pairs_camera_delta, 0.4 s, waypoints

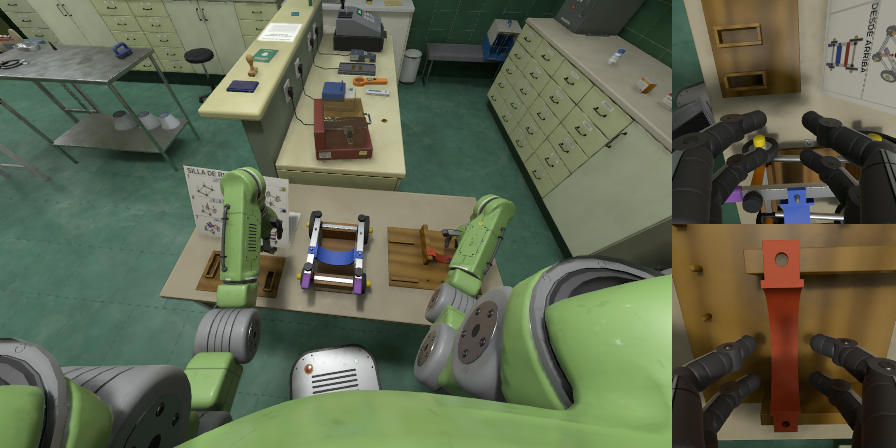R 433 105 824, 0 56 83, 10 -83 55, 45, tips 19 -30 147, 18 30 147, -18 30 147, -18 -30 146. L -207 56 714, 0 55 83, 20 -82 54, 29, tips 19 22 147, 18 -23 147, -18 -22 146, -18 23 147. Base. Head -8 56. Camera 812, 0 -56 -83

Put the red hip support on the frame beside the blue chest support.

R: position x=-2 y=+29 z=+44 rotation rx=+0.0 ry=+0.2 rz=+0.4 grip=-1 thumb thumb_x=+0 thumb_y=+0 thumb_z=+0 index index_x=+0 index_y=+0 index_z=+0 middle middle_x=+0 middle_y=+0 middle_z=+0 ring ring_x=+0 ring_y=+0 ring_z=+0 | L: position x=+0 y=+0 z=+0 grip=+1 thumb thumb_x=+0 thumb_y=+0 thumb_z=+0 index index_x=+0 index_y=+0 index_z=+0 middle middle_x=+0 middle_y=+0 middle_z=+0 ring ring_x=+0 ring_y=+0 ring_z=+0 | base forward=+0 left=+0 turn_left=+0.0 | head pan=+0.1 tilt=+0.0
